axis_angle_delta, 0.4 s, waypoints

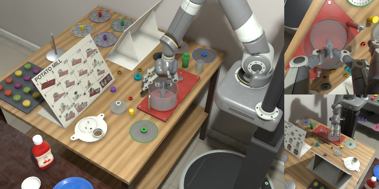R 455 72 134, 7 4 -100, 82 57 8, 5, tips 0 -17 175, 30 98 176, 0 11 177, -30 94 176. Camera -149 1188 1373, 38 -58 -72, -84 -55 0

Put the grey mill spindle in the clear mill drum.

position: 0.0 0.0 -1.7; gripper: 0.0; thumb: 0.0 0.8 -0.3; index: 0.0 0.0 0.0; middle: 0.0 -1.3 -0.6; ring: 0.0 0.0 0.0
